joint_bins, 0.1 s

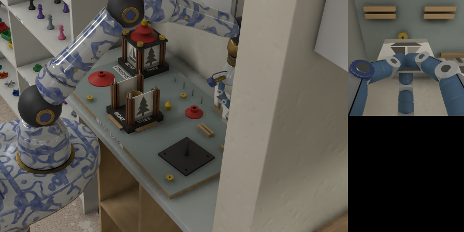R joints 12 38 -11 75 7 67 -82, 582 -170 153, 1 0 -100, 51 86 0, 0, tips 0 -7 146, 6 3 146, -9 5 146. Torso joints 550. Base. Camera -397 -1144 1173, 49 62 -62, 81 -58 5

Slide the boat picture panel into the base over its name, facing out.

127 111 127 149 125 124 128 16 128 128 128 128 128 128 128 128 128 128 128 128 128
